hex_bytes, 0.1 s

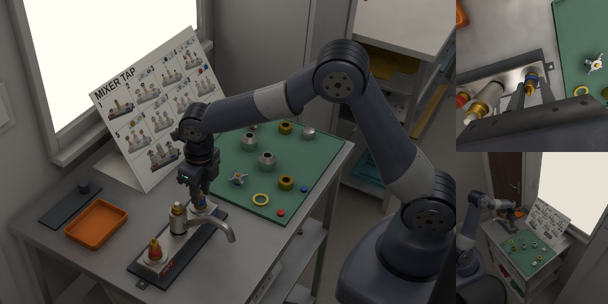R -58 983 977, 0 100 0, 52 0 85, 31. Base. Camera 1917, 1 65 76, 100 -1 0

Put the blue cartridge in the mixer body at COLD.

8028007A4800800800B88800800800
